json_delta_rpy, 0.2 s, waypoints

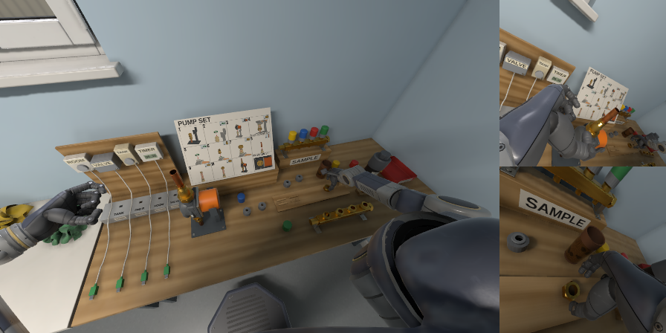R 501 -560 64, -1 0 -100, 87 -50 -1, 54, tips 15 12 124, 24 81 125, 7 81 125, -10 40 66, -21 39 60. L 413 289 401, 8 -95 -30, -100 -9 0, 30, tips 16 -16 107, 16 -78 107, 6 -44 74, -10 -40 66, -22 -39 59. Base. Head -14 49. Camera 108 -20 788, 64 -16 -75, -25 -97 0

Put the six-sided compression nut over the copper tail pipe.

{"right": {"position": {"x": -0.1, "y": -0.7, "z": -35.9}, "rotation": {"roll": 0.0, "pitch": -0.1, "yaw": 0.4}, "thumb": {"thumb_x": 0.2, "thumb_y": -0.5, "thumb_z": 0.0}, "index": {"index_x": 0.0, "index_y": 0.4, "index_z": -0.1}, "middle": {"middle_x": 0.0, "middle_y": -0.2, "middle_z": 0.0}, "ring": {"ring_x": -0.8, "ring_y": 0.1, "ring_z": 0.0}, "little": {"little_x": 0.7, "little_y": 0.0, "little_z": 0.1}}, "left": {"position": {"x": 0.2, "y": 0.4, "z": -0.1}, "rotation": {"roll": 0.1, "pitch": 0.0, "yaw": 0.0}, "thumb": {"thumb_x": -0.1, "thumb_y": 0.2, "thumb_z": 0.1}, "index": {"index_x": -0.1, "index_y": 0.0, "index_z": -0.1}, "middle": {"middle_x": 0.0, "middle_y": -0.1, "middle_z": -0.9}, "ring": {"ring_x": 0.0, "ring_y": 0.0, "ring_z": 0.1}, "little": {"little_x": 0.4, "little_y": -0.1, "little_z": -0.4}}, "base": {"forward": 0.1, "left": 0.8, "turn_left": 0.0}, "head": {"pan": 0.5, "tilt": -0.2}}
